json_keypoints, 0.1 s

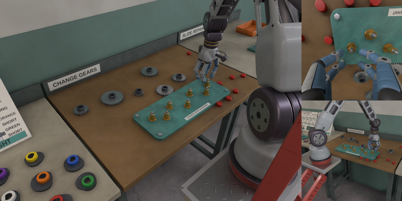R 676 -275 59, 1 0 -100, -1 100 0, 37, tips 18 -26 147, 18 27 147, -18 24 146, -18 -24 146. Base. Camera 169 477 608, 60 -50 -62, -64 -76 0
{"arm": {"points": [674.8, -275.5, 178.5, 676.2, -303.5, 58.5, 675.6, -247.0, 58.6], "thumb": [18.4, -26.0, 147.0], "index": [18.4, 26.5, 147.1], "middle": [-18.4, 23.7, 146.4], "ring": [-18.4, -23.8, 146.3]}, "base": [0.0, 0.0, 0.000]}

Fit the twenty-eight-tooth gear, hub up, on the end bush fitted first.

{"arm": {"points": [694.5, -269.6, 187.1, 695.8, -297.6, 67.0, 695.2, -241.2, 67.1], "thumb": [18.4, -25.8, 147.0], "index": [18.4, 26.0, 146.2], "middle": [-18.4, 25.9, 146.4], "ring": [-18.4, -26.2, 146.2]}, "base": [0.0, 0.1, 0.000]}
